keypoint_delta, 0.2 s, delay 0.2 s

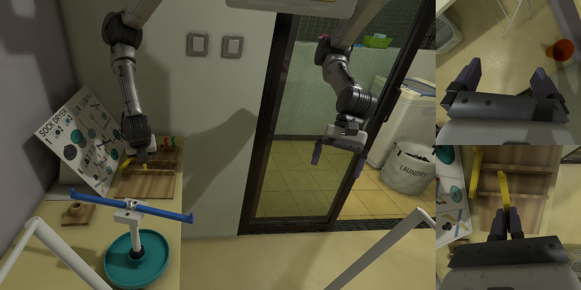R -225 528 730, -6 91 42, 96 -6 28, 10. L 339 371 525, -21 87 -45, -80 11 59, 94. Base. Camera 645, 4 53 85, 100 -8 0

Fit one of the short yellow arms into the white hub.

R515467478503510474479509479 L500500500 B500500500
